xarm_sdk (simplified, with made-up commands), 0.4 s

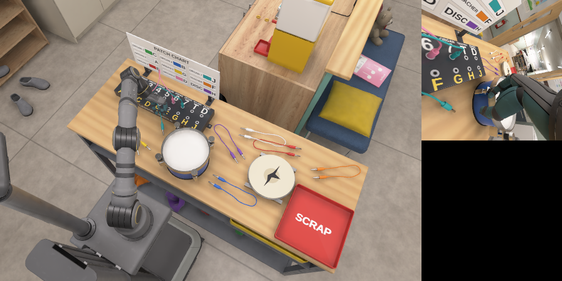R 509 161 156, -29 -11 -95, 36 -93 0, 12, tips 13 22 105, 13 57 105, 5 36 62. Base. Camera 10 -379 1259, 39 22 -89, 48 -88 0
arm.set_servo_cartesian([509.2, 161.4, 155.7, -179.9, 17.9, 21.0])
arm.set_gripper_position(129)
arm.move_thumb(12.8, 21.8, 104.6)
arm.move_index(12.9, 57.1, 105.3)
arm.move_middle(5.4, 36.2, 62.0)
base.move(0.0, 0.0, 0.0)

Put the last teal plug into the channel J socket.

arm.set_servo_cartesian([510.6, 158.9, 78.4, -179.9, 12.7, 4.4])
arm.move_thumb(12.9, 21.8, 104.6)
arm.move_index(12.5, 56.5, 105.3)
arm.move_middle(5.4, 36.4, 61.5)
base.move(0.0, -0.1, 0.0)
